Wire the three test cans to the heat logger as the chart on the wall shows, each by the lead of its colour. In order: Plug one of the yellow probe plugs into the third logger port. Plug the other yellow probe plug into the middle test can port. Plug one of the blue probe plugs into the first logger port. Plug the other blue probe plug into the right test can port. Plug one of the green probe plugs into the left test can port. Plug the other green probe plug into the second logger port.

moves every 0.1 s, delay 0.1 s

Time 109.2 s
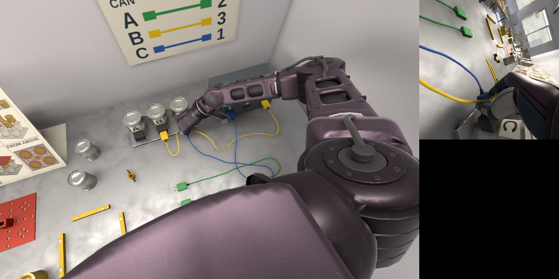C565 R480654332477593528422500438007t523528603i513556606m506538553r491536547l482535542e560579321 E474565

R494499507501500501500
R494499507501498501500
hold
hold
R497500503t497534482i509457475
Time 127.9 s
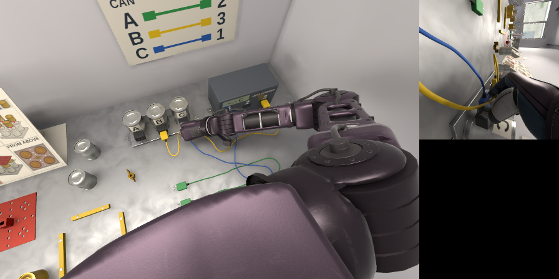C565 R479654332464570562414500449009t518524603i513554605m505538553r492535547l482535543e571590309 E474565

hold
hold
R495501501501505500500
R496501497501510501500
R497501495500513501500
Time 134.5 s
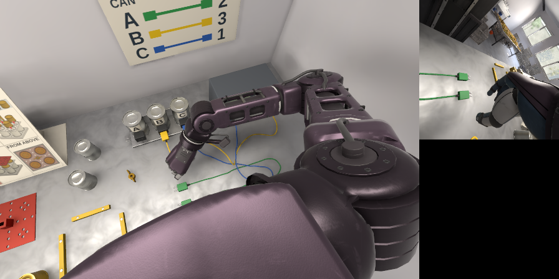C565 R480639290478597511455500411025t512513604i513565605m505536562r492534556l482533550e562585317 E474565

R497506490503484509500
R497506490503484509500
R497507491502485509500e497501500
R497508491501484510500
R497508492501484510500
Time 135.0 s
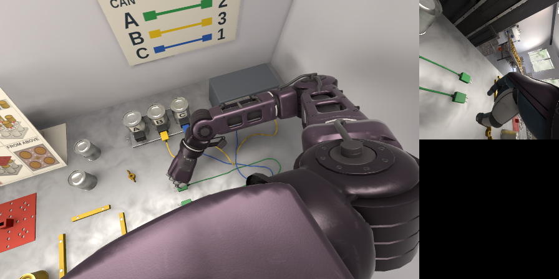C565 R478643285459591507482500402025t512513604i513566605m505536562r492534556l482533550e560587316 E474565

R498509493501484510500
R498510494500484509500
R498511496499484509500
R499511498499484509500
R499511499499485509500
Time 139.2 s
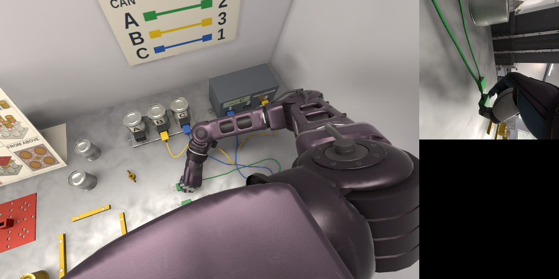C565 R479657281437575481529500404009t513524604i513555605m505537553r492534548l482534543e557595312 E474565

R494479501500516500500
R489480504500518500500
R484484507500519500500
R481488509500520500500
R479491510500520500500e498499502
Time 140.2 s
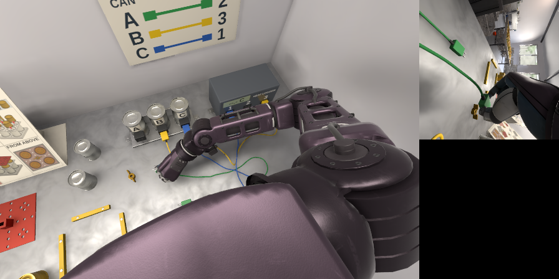C565 R464645291438575522466500406009t512524604i513555605m505537553r491535547l482535543e560594311 E474565

R477501511500520499500
R477502511500520500500
R478504511500520500500
R479506512500520500500
R481509513500520499500
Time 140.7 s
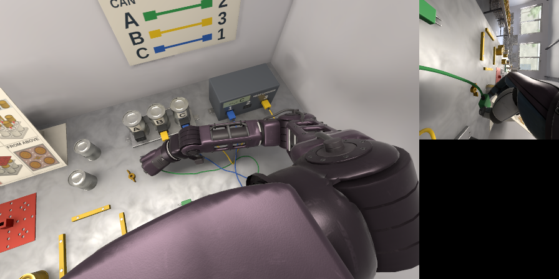C565 R452645298449575542435499424009t512524604i513555605m505537553r491535547l482535543e554605302 E474565

R483511515500520499500
R485512517501520500500
R487513517501519500500
R489514516500518499500
R492512513500515499500
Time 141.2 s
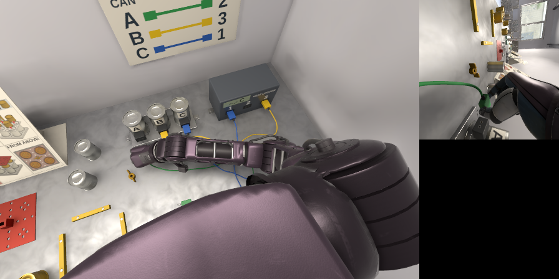C565 R444650307467576557413499451009t512524604i513555605m505537553r491535547l482535543e544616289 E474565

R495509510501511499500
R498505505501506500500
hold
hold
R499500499
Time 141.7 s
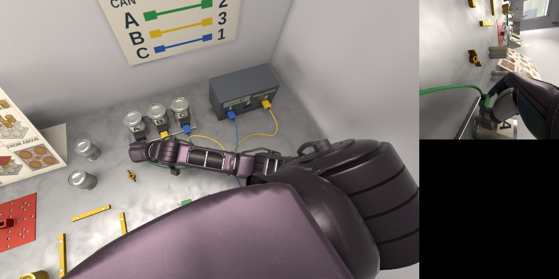C565 R443654312477576561406499466009t512524604i513555605m505537553r491535547l482535543e539619283 E474565

R499500499500500499500
hold
R499500500
R498501501499502501500
R498501502498505502500
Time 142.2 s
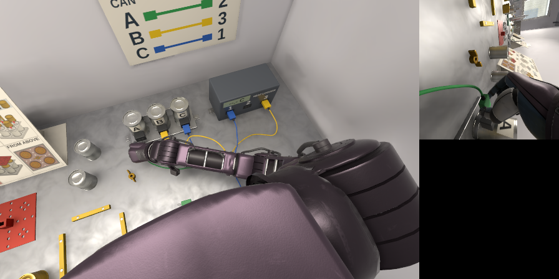C565 R443654312478576561406499466009t512524604i513555605m505537553r491535547l482535543e539619283 E474565

R498501502
R498500503
R497500505
R497500507500499500500
R496499508500498500500
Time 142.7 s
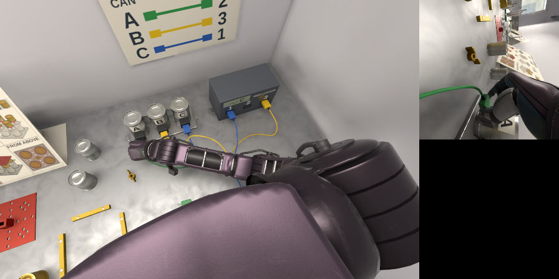C565 R442655314479576561404497471009t512524604i513555605m505537553r491535547l482535543e537620282 E474565

R497499508500498500500
R497500507
R498501505500499500500
hold
hold
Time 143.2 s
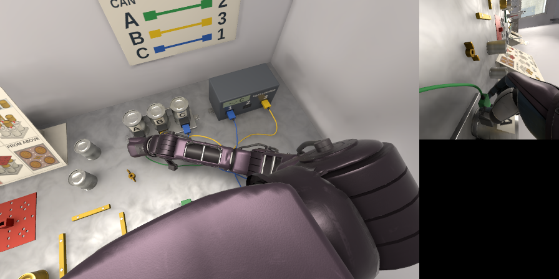C565 R441654316477577560405497468009t513524604i513555605m505537553r491535547l482535543e537618286 E474565

R498500505501498500500
R497500507501497500500
R496500509500497500500
R496501509500498500500
R496501509500498500500
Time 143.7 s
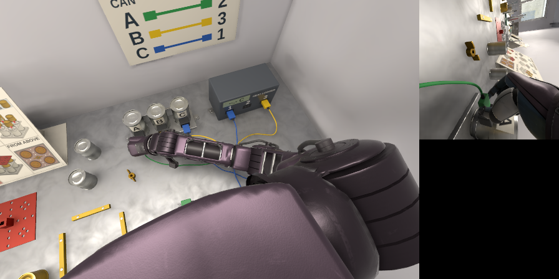C565 R440654317475577559407497464009t514524604i513555605m505537553r491535547l482535543e537617289 E474565

R496501510500497500500
R496501510501497500500
R496501509501497501500
R496501509
R496501509500498501500
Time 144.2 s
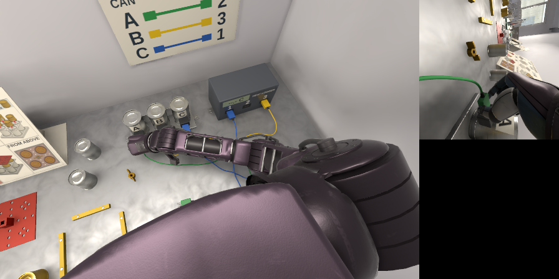C565 R440654318473577558408498460009t516524604i513555605m505537553r491535547l482535543e537616292 E474565

hold
hold
hold
R498501502501503500500t502536480r500501500
R499501499501506500500
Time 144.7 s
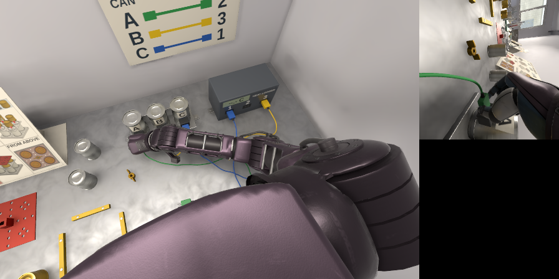C565 R440654319471577557409497458009t516524604i513555605m505537553r491535547l482535543e537615293 E474565

R499501496500508500500
R500501495500508501500
R500501496500505501500
R500500497500502500500
R500500497t508536480
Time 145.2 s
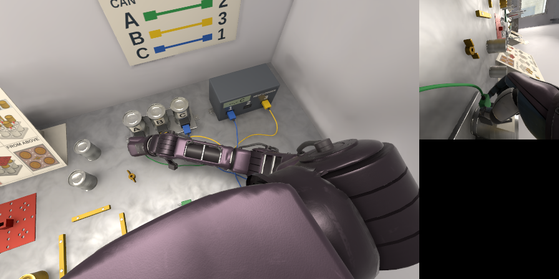C565 R441654317477576561405497469009t512524604i513555605m505537553r491536547l482535543e537618285 E474565

hold
Rt506529488i506470486
R499500498t501510497i501489497
R499500500t499499500i500501500
Rt500498500i500503500
Rt500496500i500505500
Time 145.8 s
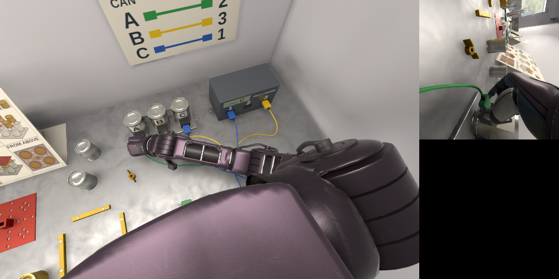C565 R441654317478576561405497469012t512522604i512556605m505537553r491536547l482535543e536618285 E474565

Rt501489500i501512500m500499504r500499504l500499503
R499499500i500509500m500500505r500499503
R500495498t500494500i500504500m500500505r500498506l501498505
R501491496t500499500m500500505r500500503l500500503
R501485494r500500503l500500502
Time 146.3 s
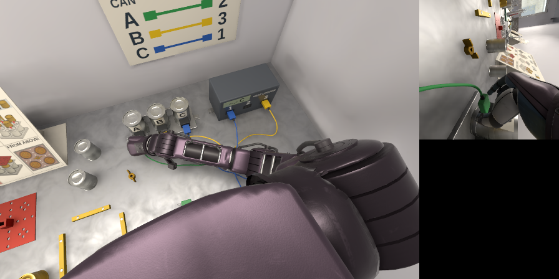C565 R441654317478576561405497469027t512512604i513567605m505537558r491535551l482534546e536618285 E474565

R502480492500499500500m500500503r500500502l500500501
R505478487500493500500l500500501
R509479483500485500500
R512481480500481500500r500500501l501500501
R514483480500481499500
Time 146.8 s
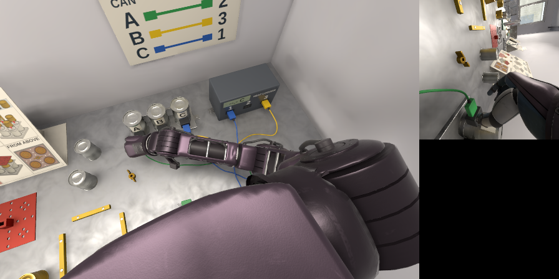C565 R443644311472576558409497459026t512512604i513566605m505537562r491534554l481534549e541616289 E474565

R516487479501481499500e521486518
R518490478501481500500l500499501
R519493477500481500500
R520495478500481500500
R520497478500481500500
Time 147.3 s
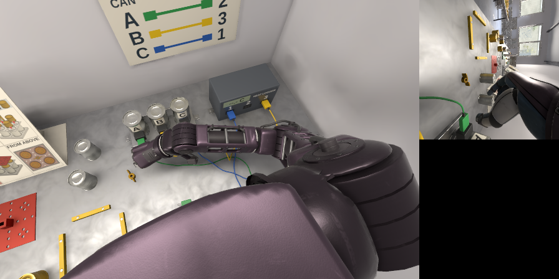C565 R452637300454576546428498431026t512512604i513566605m505537562r492534555l482533550e553608299 E474565

R521498478500481499500
R521499478500481499500
R520501478500480500500
R520502478500480500500
R520503478500481500500
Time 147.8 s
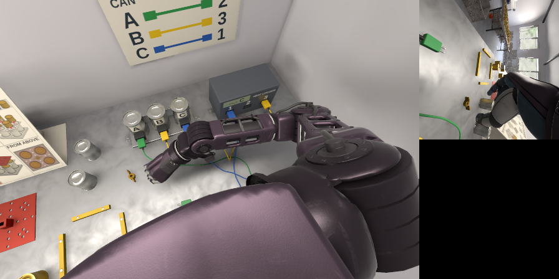C565 R462636288441576529455499411026t512512604i513566605m505537562r492534555l482533550e562599306 E474565

R520505478500481500500
R519506478500481500500
R519507479500481500500
R519508479500481499500
R518511480500481499500
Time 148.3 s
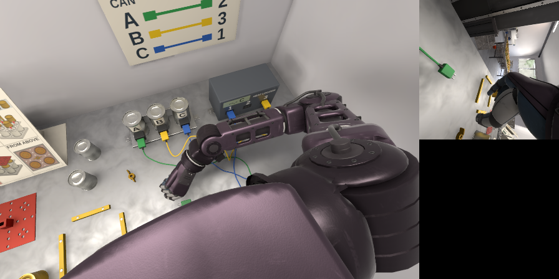C565 R473638276434575508488500401026t512512604i513566605m505537562r492534555l482533550e565593310 E474565

R516515481500481500500
R512520485500481500500
R508522490500483500500
R504521495501486500500
R501516498501490500500
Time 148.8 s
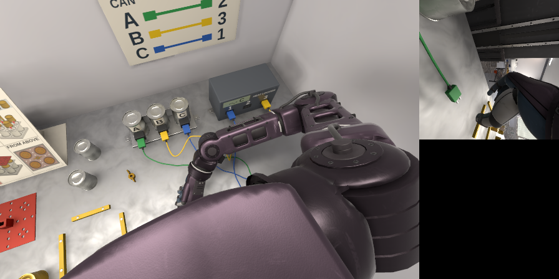C565 R481647267435575486521500402026t512512604i513566605m505537562r492534555l482533550e563594310 E474565

R500509499500494499500
hold
hold
hold
R501504500500501500500
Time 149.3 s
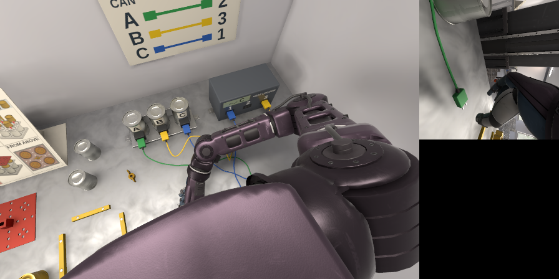C565 R481651266438575480531500405026t512512604i513566605m505537562r492534555l482533550e560596310 E474565

R503510501500502501500
R504516501500503500500
R504521501500504500500
R503524500
R502524500t500505500i500495500
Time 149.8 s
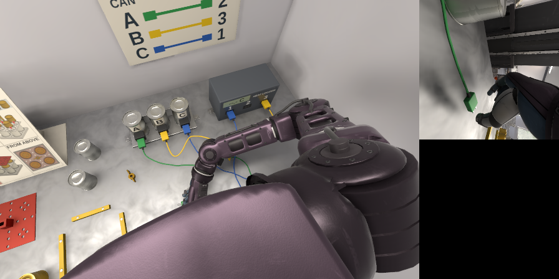C565 R483659267436575482527500404026t512512604i513566605m505537562r492534555l482533550e562597308 E474565

R500517499
R499508500t500505500i500495500
Rt500504500i500495500
R500501500t500503500i500494500
Rt500504500i500494500
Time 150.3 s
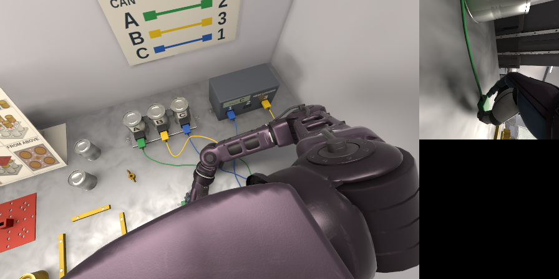C565 R484665267436575483526500404017t513518604i513559606m505537562r492534555l482533550e561600305 E474565

R499500499500501500500t500504500i500494500
Rt500504500i500494500
Rt500507498i501491497
Rt502523492i504477490m500500498r500500498l501501498
Rt504536484i507467481m500500497l501500498
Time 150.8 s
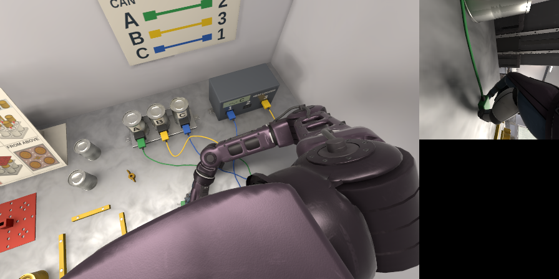C565 R484665267436575483526500403012t512520604i513553605m505537562r492534555l482533550e561600305 E474565

R500497500t505538481i507466479r500500498l501500498
R500493499t505539480i507464478m500500497r500500498l500500498
R499489499r500500498
R499486499m500500497r500500498l500500498
R499486500t506538481r500500498
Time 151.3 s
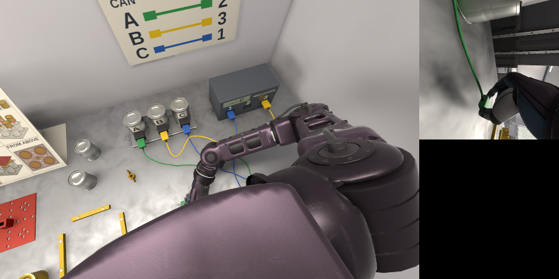C565 R484662267436575483526500403010t512523604i513553605m506537558r492534552l482533547e562599306 E474565

R499488500
R499492499m500500498r500500498l500501498
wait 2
Ri507464478m500500498r500501498l500501499
R500499500
R501491501500503500500
